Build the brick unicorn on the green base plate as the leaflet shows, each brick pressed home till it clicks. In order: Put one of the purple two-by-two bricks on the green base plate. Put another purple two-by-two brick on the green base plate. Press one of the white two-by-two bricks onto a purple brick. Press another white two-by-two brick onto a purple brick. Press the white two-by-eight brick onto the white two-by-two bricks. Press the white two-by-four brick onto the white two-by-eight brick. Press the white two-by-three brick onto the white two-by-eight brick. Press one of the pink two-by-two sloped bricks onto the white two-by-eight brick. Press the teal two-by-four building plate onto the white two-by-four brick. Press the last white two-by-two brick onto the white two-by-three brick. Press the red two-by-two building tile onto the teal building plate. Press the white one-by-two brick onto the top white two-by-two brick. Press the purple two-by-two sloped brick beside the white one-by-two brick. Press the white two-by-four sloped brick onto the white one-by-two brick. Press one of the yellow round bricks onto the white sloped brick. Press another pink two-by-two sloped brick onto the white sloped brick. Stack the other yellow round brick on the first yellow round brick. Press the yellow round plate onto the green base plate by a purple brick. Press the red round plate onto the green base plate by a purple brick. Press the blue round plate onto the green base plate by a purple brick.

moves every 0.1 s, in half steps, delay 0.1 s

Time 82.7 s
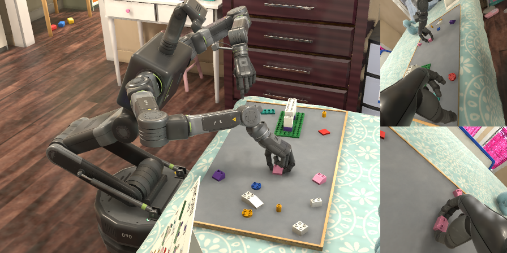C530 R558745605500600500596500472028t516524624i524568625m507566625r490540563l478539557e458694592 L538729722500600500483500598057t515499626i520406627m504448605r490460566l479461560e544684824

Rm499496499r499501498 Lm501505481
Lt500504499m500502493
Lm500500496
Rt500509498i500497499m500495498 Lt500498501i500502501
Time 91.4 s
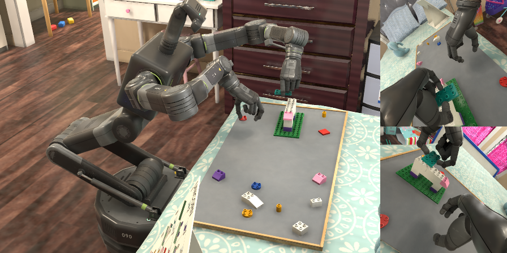C530 R539729668500600501597500475044t515517625i523576625m506576625r490540566l479539559e478678603 L576718686492600502527500596016t517475607i517433608m506455563r490457556l478458551e559686780

L520540460500504500500e498518445
L509540485
L504530498498500499500
hold
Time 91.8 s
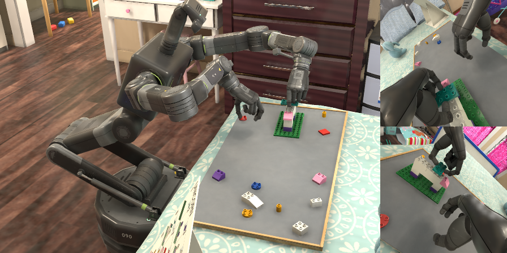C530 R539729668500600501597500475044t515517625i523576625m506576625r490540566l479539559e478678603 L580725679491600503530500595016t517475607i517433608m506455563r490457556l478458551e559689767

R499498502
hold
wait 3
L498498503
L500498504
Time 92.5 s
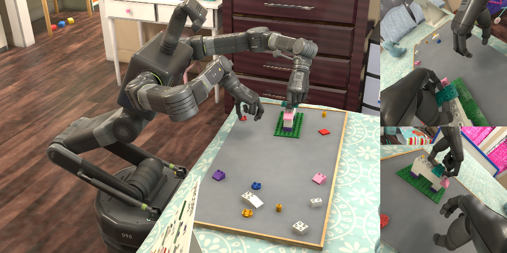C530 R539729668500600501597500475044t515517625i523576625m506576625r490540566l479539559e478678603 L580726679491600502529501596016t517475607i517433608m506455563r490457556l478458551e559690768

hold
hold
hold
L498502503
L498506503498502499500
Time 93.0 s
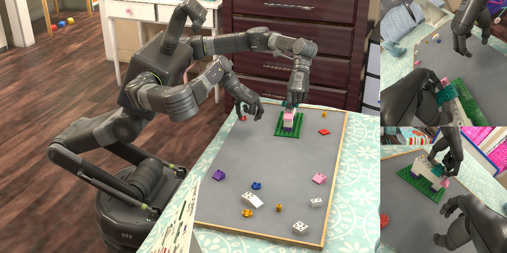C530 R539729668500600501597500475044t515517625i523576625m506576625r490540566l479539559e478678603 L580727679491600502529501596016t517475607i517433608m506455563r490457556l478458551e559690768

L499510502
L499508502498500499500
L500504500
L501502498
